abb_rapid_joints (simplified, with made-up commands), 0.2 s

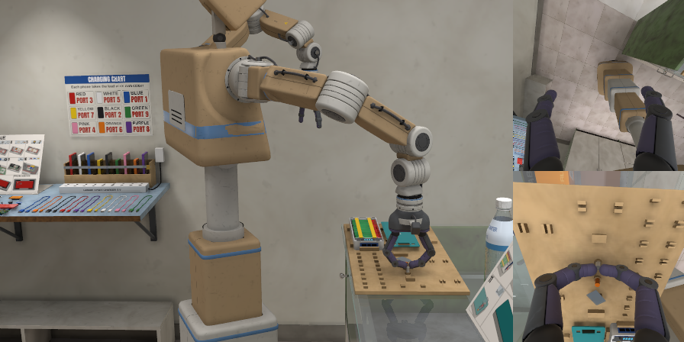R joints 86 77 -118 85 -57 2 -56, 281 -568 23, 0 0 -100, -91 43 0, 2, tips 0 -10 130, 0 9 130. L joints 131 21 -127 102 -62 32 -103, 396 217 267, 0 0 -100, 0 -100 0, 126, tips 0 75 146, 0 -74 147. Torso joints 743. Base. Camera -525 -1775 580, 33 92 -22, 94 -35 -3
T_ROB_R: MoveAbsJ [85.7,77.1,-118.4,84.9,-57.4,1.8,-56.2], v10, fine, tool0;
T_ROB_R: g_MoveTo 2.4;
T_ROB_R: Set_thumb [0.0,-10.2,129.6];
T_ROB_R: Set_index [0.0,8.8,130.2];
T_ROB_L: MoveAbsJ [130.7,21.1,-127.3,102.3,-62.1,32.4,-103.2], v10, fine, tool0;
T_ROB_L: g_MoveTo 126.1;
T_ROB_L: Set_thumb [0.0,74.6,146.0];
T_ROB_L: Set_index [0.0,-74.1,146.5];
Set_torso [743.1];
Set_base [0.0,0.0,0.0];

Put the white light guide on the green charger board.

T_ROB_R: MoveAbsJ [85.9,77.3,-118.2,85.3,-57.8,1.7,-56.2], v10, fine, tool0;
T_ROB_R: g_MoveTo 0.0;
T_ROB_R: Set_thumb [0.0,-8.2,128.5];
T_ROB_R: Set_index [0.0,5.3,128.3];
T_ROB_L: MoveAbsJ [130.8,21.1,-127.2,102.4,-62.1,32.4,-103.2], v10, fine, tool0;
